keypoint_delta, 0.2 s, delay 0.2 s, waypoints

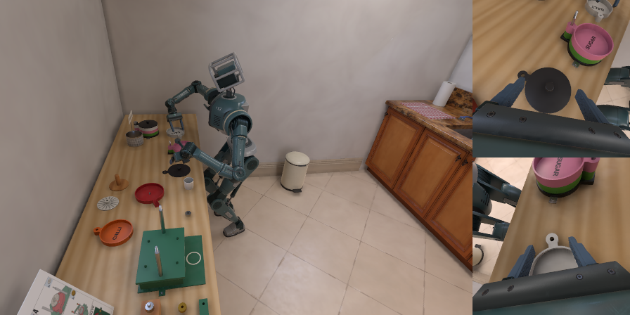R -384 905 1732, 34 78 -52, -83 0 -55, 67. L -284 872 1272, -39 74 55, 83 1 56, 100. Base. Camera 1769, 4 55 84, 100 -7 0

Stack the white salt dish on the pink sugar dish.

R511534483482501488517501512 L500500500 B500500500
